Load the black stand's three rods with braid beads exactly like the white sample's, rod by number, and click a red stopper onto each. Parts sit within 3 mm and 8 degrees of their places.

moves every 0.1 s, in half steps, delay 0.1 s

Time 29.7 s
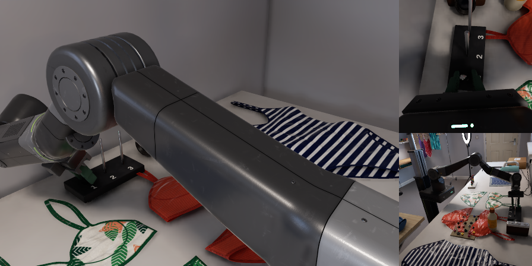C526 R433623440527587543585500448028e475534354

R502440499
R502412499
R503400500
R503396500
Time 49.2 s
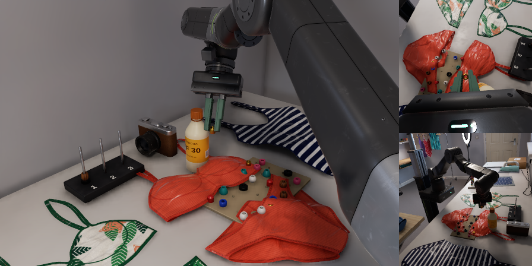C526 R505594443485587452405501531013e527514383

R434492491501538502500
R435492493500538500500
R435492493500538500500
R434490494501538502500
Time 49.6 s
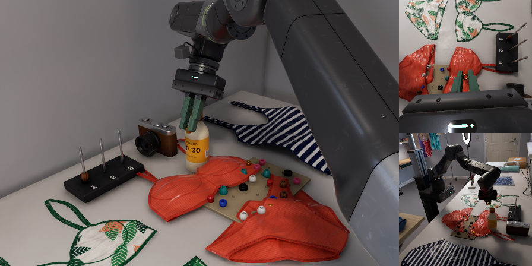C526 R491593442472587458417501556013e524510380

R434492494501538502500
R434492494501538502500
R432492493500538500500
R432490493500538500500
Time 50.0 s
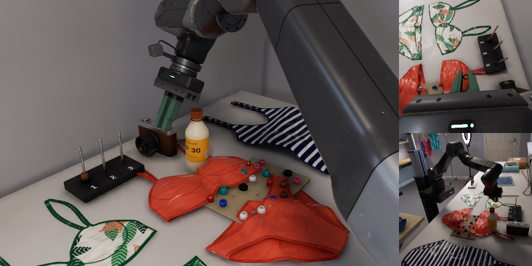C526 R477591441462587468436500577013e521505375

R431490494501538502500
R429492495501538502500
R425492494500538500500
R424492492500538500500
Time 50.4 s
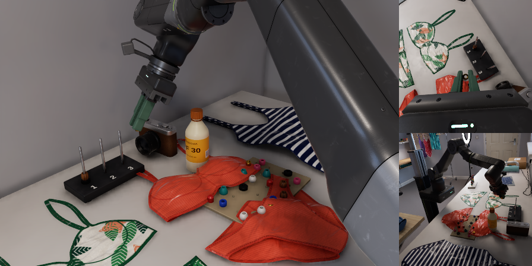C526 R462590440454587480461500592013e516501370

R422494493503538500500
R422502493503536500500
R424512492500534500500
R435522493500528500500
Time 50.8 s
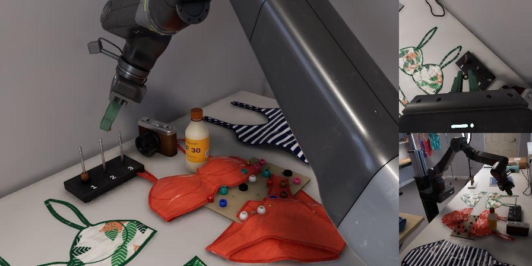C526 R445589439451587494488500599013e509500365

R452528494501518502500
R472526495501510502500
R485518495
R495508497
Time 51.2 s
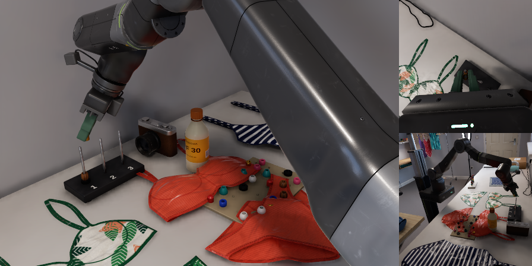C526 R434595438450587501503500600013e503503363

hold
hold
R502498499
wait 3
R503498500
hold
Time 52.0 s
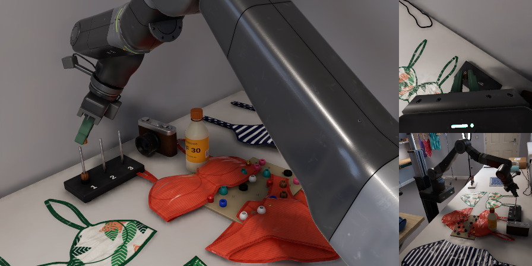C526 R433596438450587502503500600013e502504363

hold
hold
R490502498
R479504497
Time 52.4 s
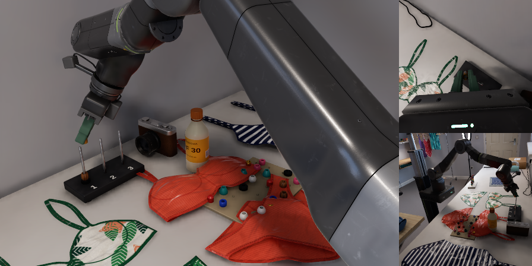C526 R433596439450587502503500600013e502504363

R482506497
R493506498
R500510497
R500512497
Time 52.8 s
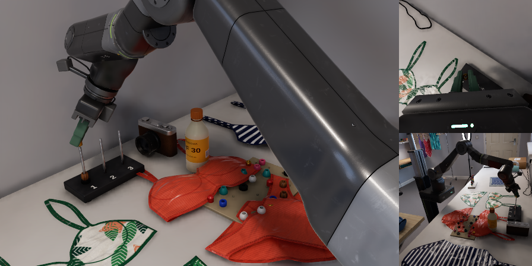C526 R430598438450587502503500600013e500506363

R500516497
R502520499
R502530499
R502538499
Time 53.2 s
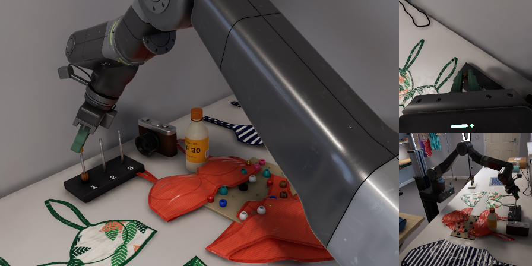C526 R430602438450587502503500600013e499508364

R502546499
R502550499
R502540499
R502528499
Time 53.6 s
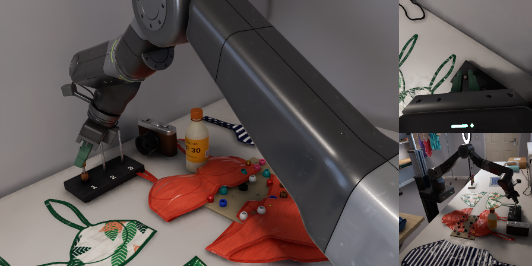C526 R430613438450587501503500600013e498513366

R502514499
R502508499500500500510
R502502499500500500509
hold
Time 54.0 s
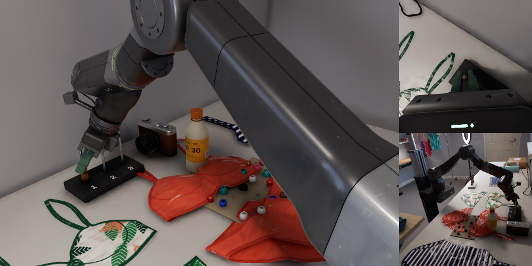C526 R430616438450587502503500600013e497515367

hold
hold
hold
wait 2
R500470497
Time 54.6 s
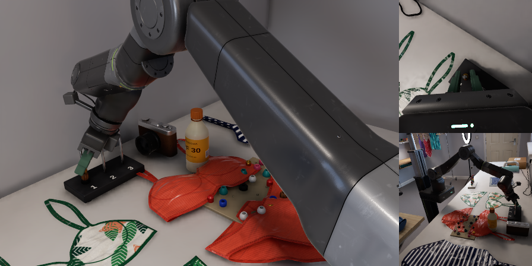C526 R430616438450587502503500600022e497515367

R500442497
R502420499
R509416498
R527430492500498500500
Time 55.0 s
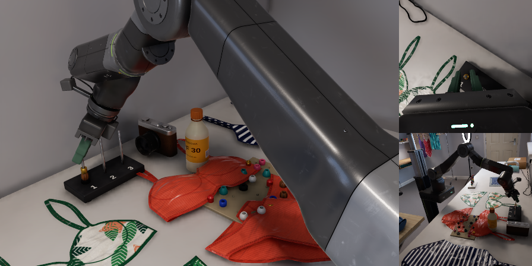C526 R430606438450587502503500600022e499510365

R553456485500496500500
R579488478500496500500
R598508475500494500504
R604518473500492500500
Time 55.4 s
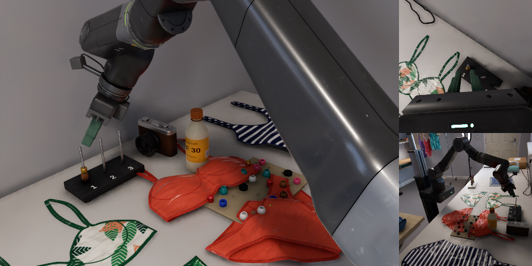C526 R440596436450587501501499600022e506499362

R605518474499492498500
R604520473499492498500
R605520471500490500500
R605520471500490500500
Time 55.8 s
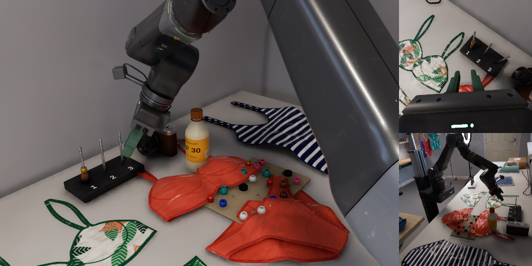C526 R463600430450587498495500600026e517491362

R605518471499492498500
R604518473499492498500
R604518473500490500500
R604520470500490500500
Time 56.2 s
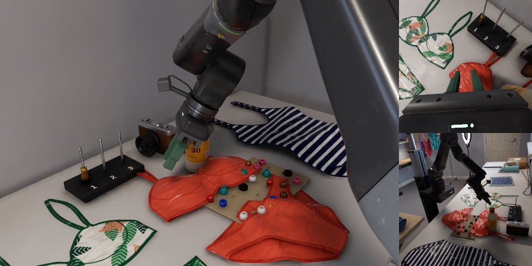C526 R485605424450586495489500599026e528487363

R604520470499492498500
R604518473499492498500
R602518474499492498500
R598522472500492500500
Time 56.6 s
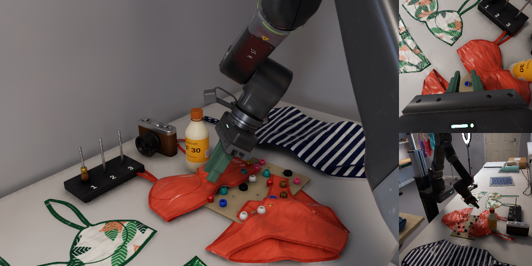C526 R505609419450586492483500599026e539485365

R590524475500494500500
R574526481500496497500
R555526484500496497500
R530524489
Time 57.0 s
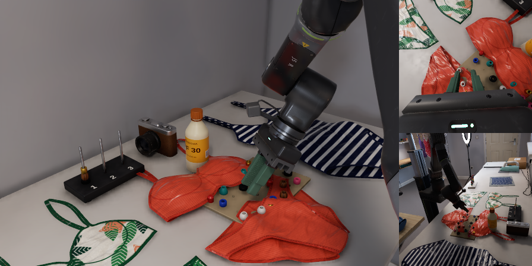C526 R527614414451586489478500598026e549486368

R513520494
hold
R500502497
hold
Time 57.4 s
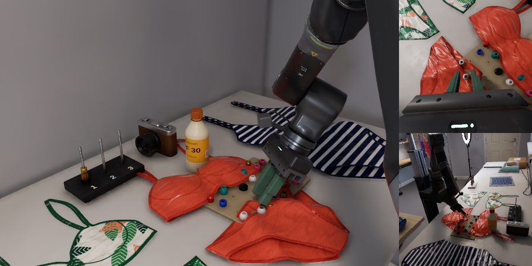C526 R531619413451587488477500597026e551488370

hold
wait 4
R500516497
R500534497
R502536499
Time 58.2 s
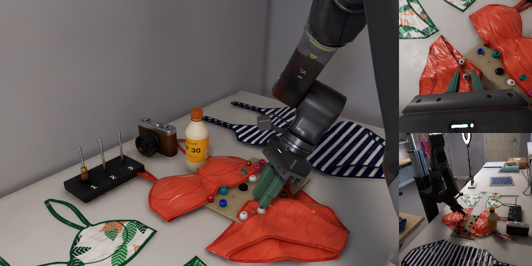C526 R531621413452587488477500597026e551489371

R502526499
R500516497
R499508498
R499502498
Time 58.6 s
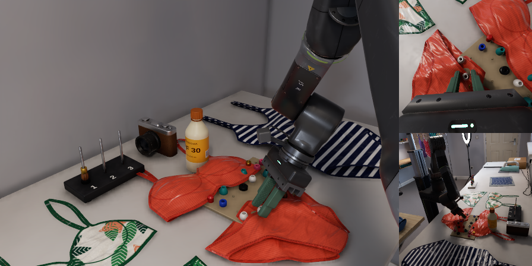C526 R531627413452587488477500597026e551493375

hold
R500498497500500500474
hold
hold
hold
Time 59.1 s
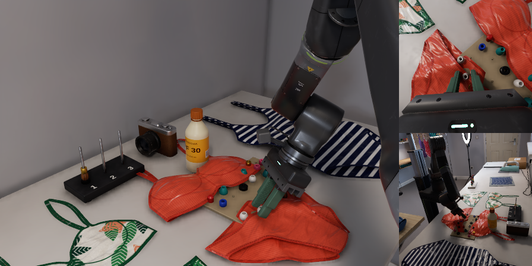C526 R531627413452587488477500597017e551494375

hold
hold
R496474498
R489450502
R461440507
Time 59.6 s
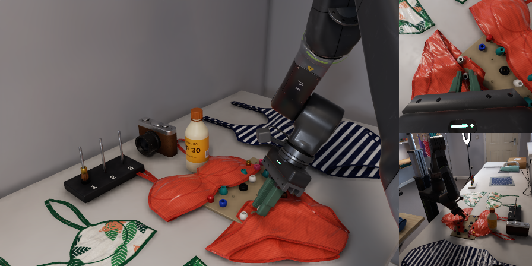C526 R531625413452587488477500597016e551493374

R429446517
R408456522
R399466525
R395470526
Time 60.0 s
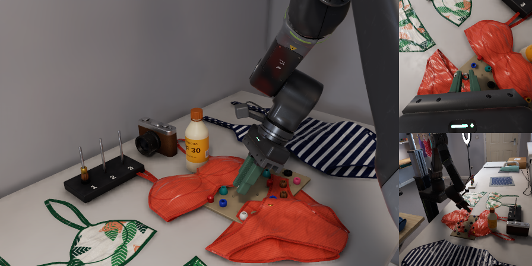C526 R518614416452587488477500597016e543487368

R394472524
R395472526
R395472526
R395472526
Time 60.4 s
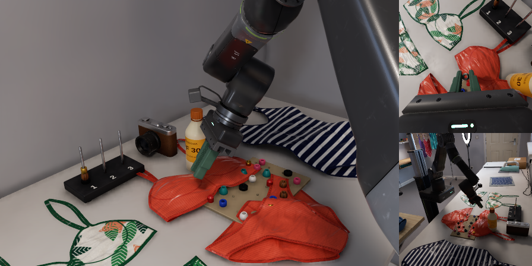C526 R495608422452587488477501597016e532488366

R395472526
R395472526
R393472527
R395474526
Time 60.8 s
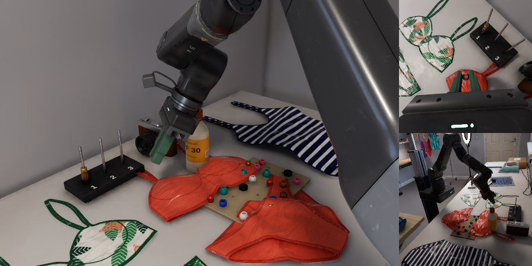C526 R475603428452587488477501597016e521492365

R396474527
R398476526
R404482523
R419488520
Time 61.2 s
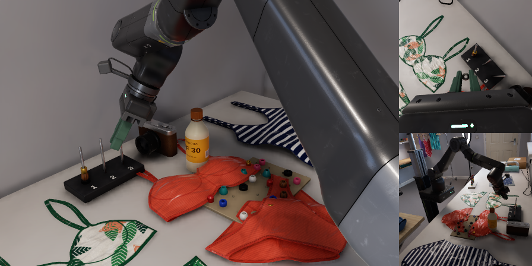C526 R450597435452587488477501597016e510500366

R437494516
R457496511
R473498505
R489498502
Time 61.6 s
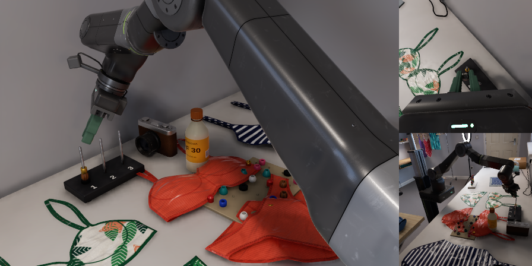C526 R435596438452587488477500597016e502509367

hold
hold
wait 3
R503500500
hold
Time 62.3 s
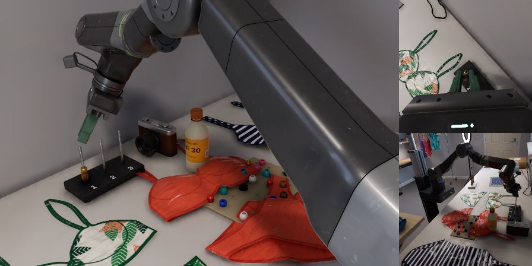C526 R434596439452587488477500597016e502510368

R502498499
hold
hold
R489500494
R478504490
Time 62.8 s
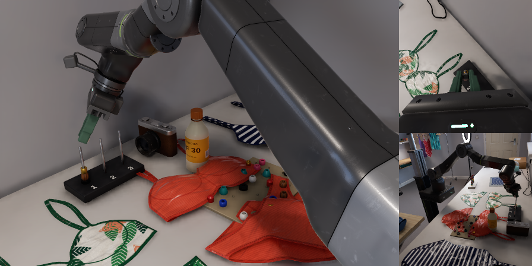C526 R434596439452587488477500597016e502511368

R479506492
R490508495
R499510498
R500514497
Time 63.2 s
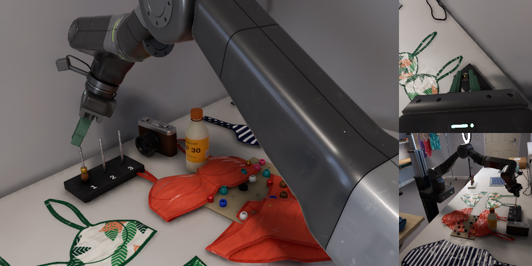C526 R430597438452587488477500597016e500512367

R502518499
R502524499
R502536499
R502546499
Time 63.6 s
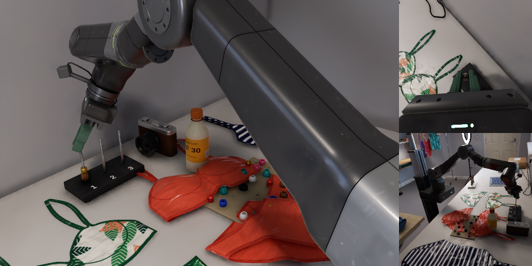C526 R430601438452587488477500597016e499514368

R502542499
R502530499
R502518499
R500512497501500502510
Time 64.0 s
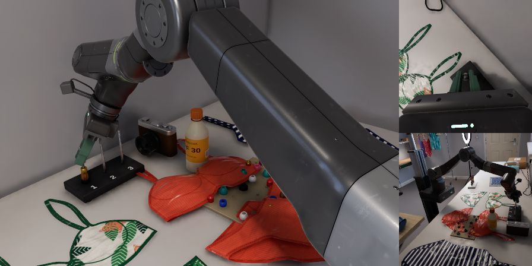C526 R430611438452587488477500597016e498519370

hold
R502498499500500500500
hold
hold
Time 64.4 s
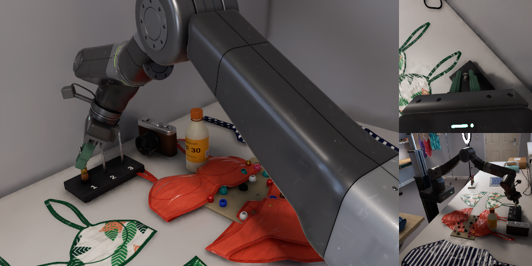C526 R430612438451587489477500597016e498519370

hold
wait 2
R500470497
R500440497
R503414497
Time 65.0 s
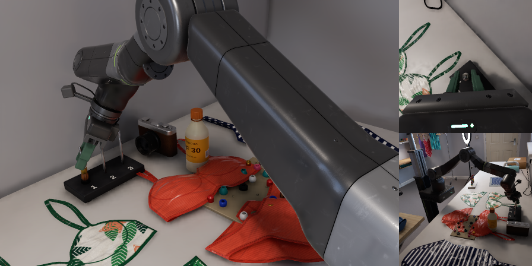C526 R430612438451587488477500597026e498518370

R507410499
R528424499
R555452499
R584480501
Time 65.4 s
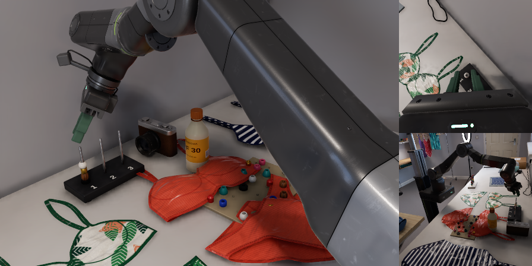C526 R432593438451587489477500597026e502509366

R603502503
R610512502
R612514500
R612514500
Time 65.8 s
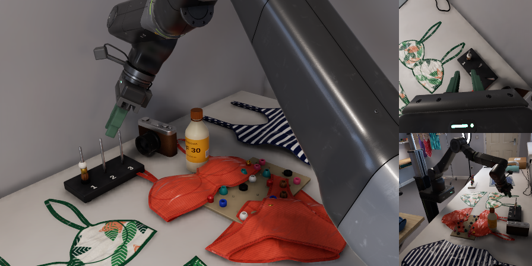C526 R453592438451586489477500597026e512499367

R612514500
R612514500
R610514502
R610514502
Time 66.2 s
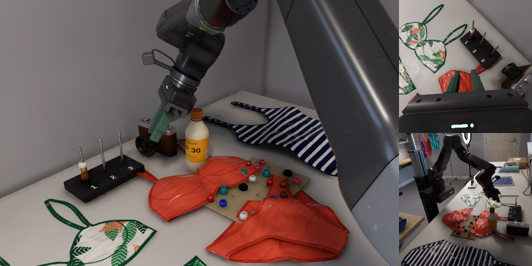C526 R477595439451586489477500597026e524494368

R610514502
R611512499
R611514499
R612514500
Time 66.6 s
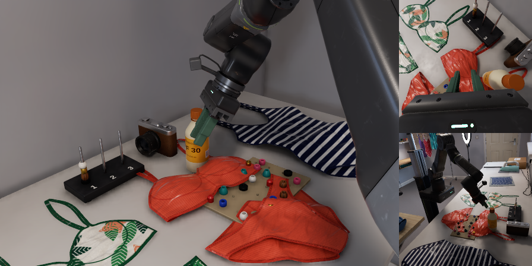C526 R501599440451586489477500597026e536492371

R610514502
R609514500
R609514500
R610516502
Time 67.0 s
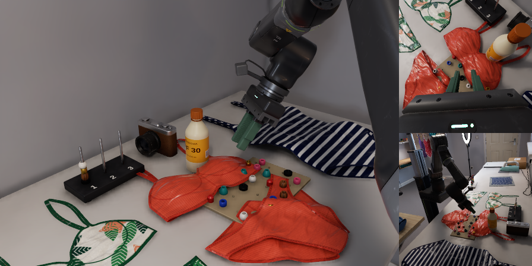C526 R525602440451586488477500597026e548492374

R609518500
R601528500
R585542500
R561552500
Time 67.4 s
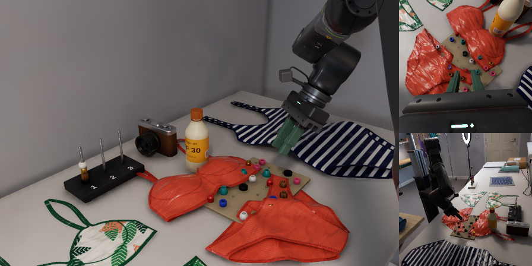C526 R548607441451586489477500597026e561496377

R536552498
R514540498
R503526497
hold
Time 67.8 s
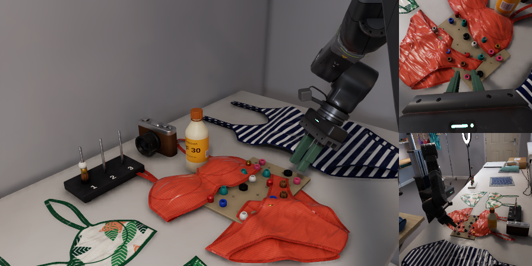C526 R557617441451586488477500597026e566503381

R500502497
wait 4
R497496497
hold
hold
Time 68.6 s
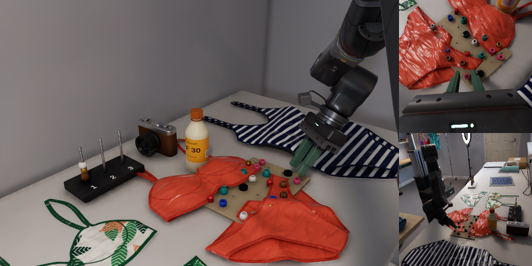C526 R557619441451587488477500597026e566504382

hold
R500518500
R501534502
R501536502
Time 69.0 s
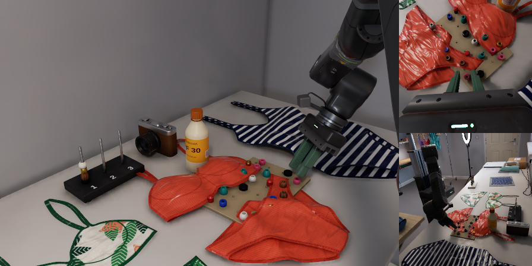C526 R557620441451587488477500597026e566505383

R500524500
R499514498
R500508497
R500504497
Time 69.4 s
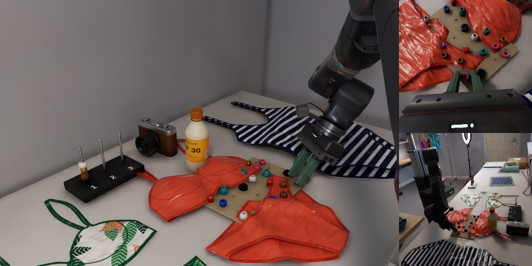C526 R557626441451587488477500597026e566509385

hold
R499498498500500500474
hold
hold
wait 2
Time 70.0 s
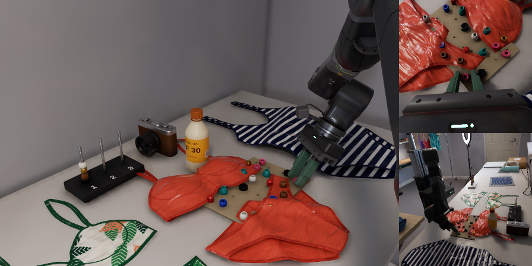C526 R557627441451587488477500597026e566509385

hold
hold
hold
R499470498500502500500
R493440498
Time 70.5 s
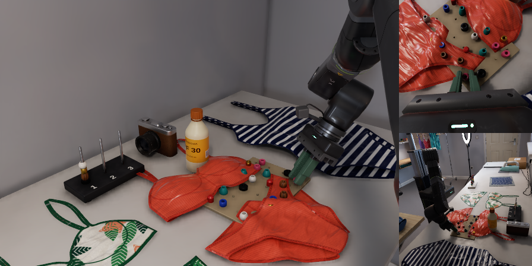C526 R557627441451587488477500597016e566509385

R472418495500506500500
R445418495500510500500
R417436496500514500500
R400460495500514500500
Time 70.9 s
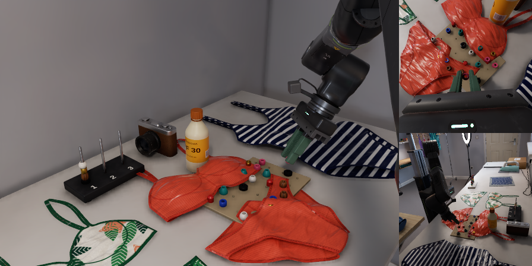C526 R549611441451587491483500598016e562499379

R391474494500514500500
R388480494501516502500
R388484494501518502500
R388484494500518500500
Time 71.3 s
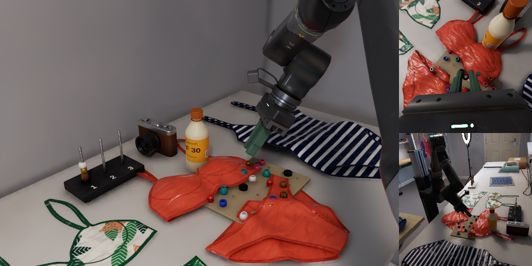C526 R528606441450587496492500600016e550492373

R388484494500518500500
R388484494501516502500
R390484496501516502500
R390484496500518500500
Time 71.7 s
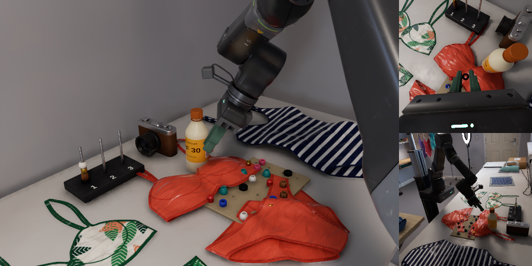C526 R501603440450587503507500600016e538489369

R388484494500518500500
R388484494501518502500
R390484496503516500500
R391484494500516500500
